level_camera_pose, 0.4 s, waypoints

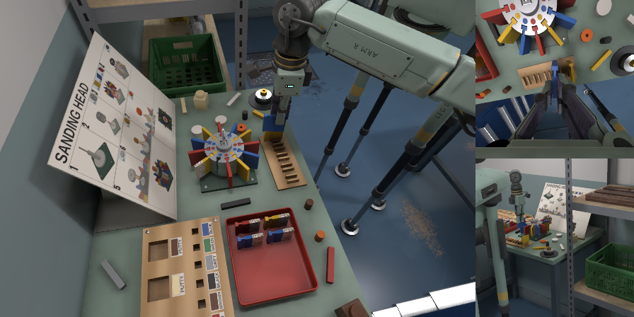R 103 444 470, 0 100 0, 2 0 100, 7. Base. Camera 1392, 0 79 61, 100 0 0
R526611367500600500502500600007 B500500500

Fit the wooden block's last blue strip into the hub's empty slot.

R509598356500600500570500571000
